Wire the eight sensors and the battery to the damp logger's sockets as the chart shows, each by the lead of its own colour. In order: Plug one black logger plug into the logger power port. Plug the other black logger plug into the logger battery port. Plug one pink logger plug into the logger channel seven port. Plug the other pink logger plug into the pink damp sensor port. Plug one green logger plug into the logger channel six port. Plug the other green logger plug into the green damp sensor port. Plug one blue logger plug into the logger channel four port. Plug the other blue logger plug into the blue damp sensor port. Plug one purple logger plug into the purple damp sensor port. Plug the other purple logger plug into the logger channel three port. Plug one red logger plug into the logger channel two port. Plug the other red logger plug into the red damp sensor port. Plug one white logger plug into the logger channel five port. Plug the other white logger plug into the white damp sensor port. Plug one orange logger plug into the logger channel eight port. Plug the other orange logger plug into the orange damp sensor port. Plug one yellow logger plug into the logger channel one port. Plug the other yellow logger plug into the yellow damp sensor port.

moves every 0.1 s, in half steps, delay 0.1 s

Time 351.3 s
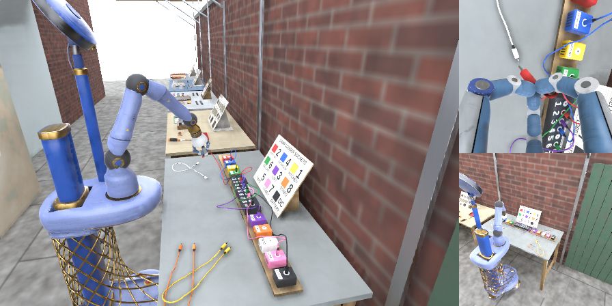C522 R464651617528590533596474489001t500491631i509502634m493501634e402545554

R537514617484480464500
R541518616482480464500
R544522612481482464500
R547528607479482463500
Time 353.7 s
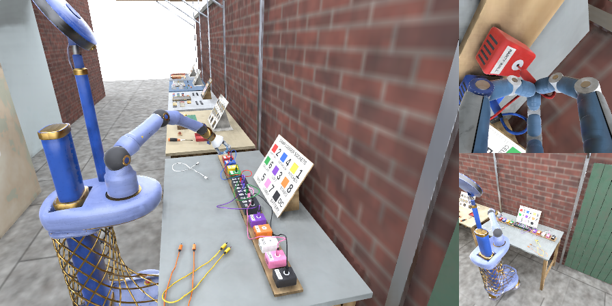C522 R496673676568570524564428528001t500491631i509502634m493502634e406595604

R500516498
R500520498i480491483
R500524500
R500524500t500510493
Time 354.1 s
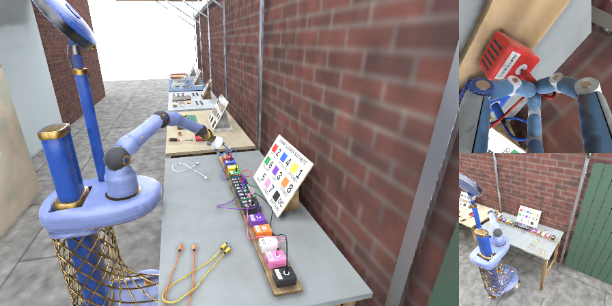C522 R496675676568569524564428528001t500492631i509503634m493502634e406597604

R500524498
hold
hold
R502508498m522489481
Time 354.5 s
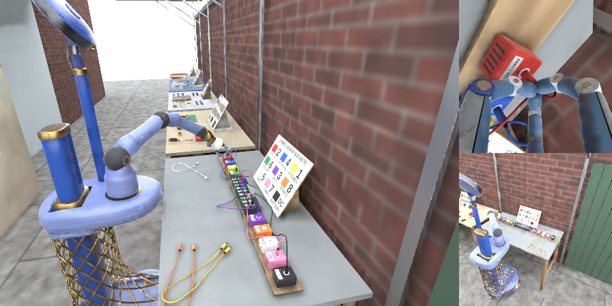C522 R496676676568569524563428528001t500493630i509504634m493503634e406598605

R504502499m521489481
R504500499t500505495i485493487m515492486
Rt500498499i495499494m504499494
Rt500493502i503504498m495505498
